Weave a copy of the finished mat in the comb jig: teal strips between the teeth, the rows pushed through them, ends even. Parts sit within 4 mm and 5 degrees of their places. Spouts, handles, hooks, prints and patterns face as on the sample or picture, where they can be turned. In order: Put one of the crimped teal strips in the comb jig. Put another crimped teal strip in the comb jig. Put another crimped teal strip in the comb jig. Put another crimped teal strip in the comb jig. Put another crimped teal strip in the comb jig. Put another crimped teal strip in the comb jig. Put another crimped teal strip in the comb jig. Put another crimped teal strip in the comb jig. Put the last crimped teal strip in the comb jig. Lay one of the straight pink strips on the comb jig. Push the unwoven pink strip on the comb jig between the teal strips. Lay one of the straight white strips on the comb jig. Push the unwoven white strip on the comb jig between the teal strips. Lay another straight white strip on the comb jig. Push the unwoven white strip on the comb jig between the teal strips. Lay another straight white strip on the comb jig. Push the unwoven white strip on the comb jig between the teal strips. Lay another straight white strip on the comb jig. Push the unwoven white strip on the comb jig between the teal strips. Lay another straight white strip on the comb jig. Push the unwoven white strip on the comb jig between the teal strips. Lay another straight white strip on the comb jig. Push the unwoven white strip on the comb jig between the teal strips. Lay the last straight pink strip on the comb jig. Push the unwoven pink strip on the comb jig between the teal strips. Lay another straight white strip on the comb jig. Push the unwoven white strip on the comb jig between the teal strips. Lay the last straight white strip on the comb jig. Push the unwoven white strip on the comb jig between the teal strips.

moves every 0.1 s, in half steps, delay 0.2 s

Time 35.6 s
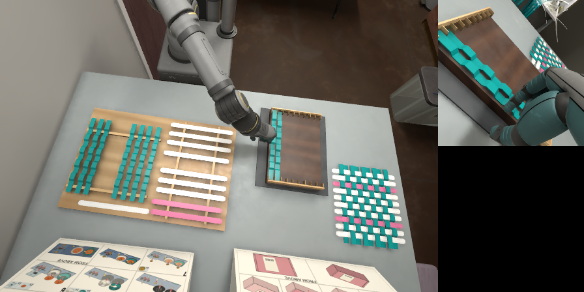C571 R536653310500600499599500485012t512522605i513556605m506536562e470582375

R323500482
R323500482
R323500482
R323498482
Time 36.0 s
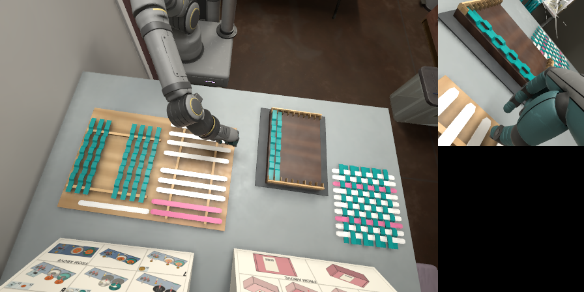C571 R509653307500600500599500485011t512522605i513556605m506536562e459581378

R323500482500498500500
R323500482
R323500480
R323502480
